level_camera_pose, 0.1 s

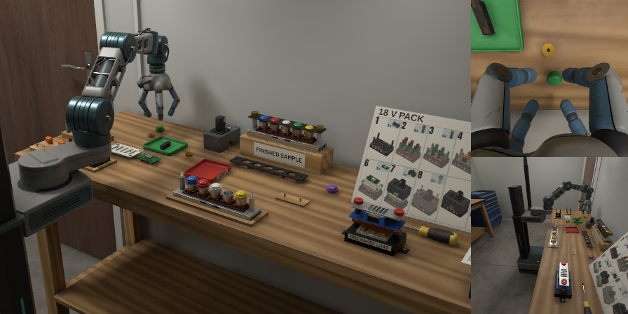R -291 791 2244, 0 100 -1, -18 1 98, 61, tips 0 -40 158, 40 0 157, 0 40 157, -40 0 157. Base. Camera 875, 0 40 92, 100 0 0
R427698811500600499482501598061t500500500i500500500m500500500r500500500 B500500500

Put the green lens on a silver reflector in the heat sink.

R426702814500600500482500598061t500501500
